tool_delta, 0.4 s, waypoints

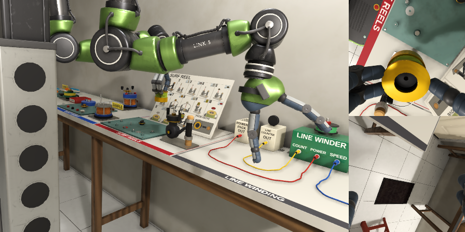R 250 153 539, 52 82 -24, 81 -56 -14, 126, tips 0 -75 146, 12 74 147, -12 74 147. L -43 149 1142, 0 100 -1, 34 1 94, 49, tips 0 33 132, 12 -33 133, -12 -32 133. Base. Camera 338, 1 21 98, 100 -7 0

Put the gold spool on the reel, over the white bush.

R500500501i500500500m500500500 L436485486501499501485t500493498i500506499m500504499 B500500500
